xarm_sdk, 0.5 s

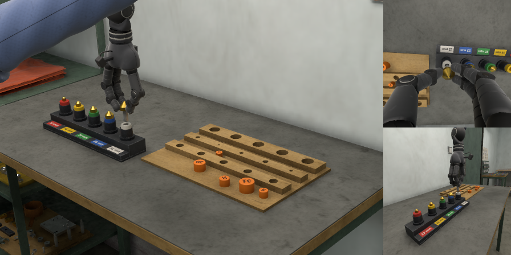R 626 -72 142, 0 6 -100, -12 99 6, 18, tips 0 -21 176, 15 17 177, -15 22 178. Camera -223 -1445 751, 57 72 -39, 78 -63 -4
arm.set_servo_cartesian([625.8, -72.3, 141.7, 176.8, 0.3, -173.3])
arm.set_gripper_position(98)
arm.move_thumb(0.0, -20.6, 175.9)
arm.move_index(15.2, 17.1, 177.4)
arm.move_middle(-15.2, 21.8, 178.0)

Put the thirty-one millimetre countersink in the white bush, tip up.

arm.set_servo_cartesian([625.0, -71.5, 136.6, 176.8, 0.3, -173.3])
arm.set_gripper_position(14)
arm.move_thumb(0.0, 7.5, 162.1)
arm.move_index(15.2, -3.5, 168.5)
arm.move_middle(-15.2, -3.2, 168.0)
